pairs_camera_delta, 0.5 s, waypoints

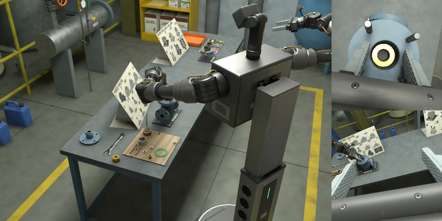R 651 -494 2056, -88 3 48, 41 -47 78, 110. L 10 -90 2242, 20 42 88, 93 20 -31, 55. Base. Camera 2118, 0 -83 -55

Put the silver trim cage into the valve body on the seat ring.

R: position x=+0 y=+0 z=+0 | L: position x=-1 y=-76 z=-50
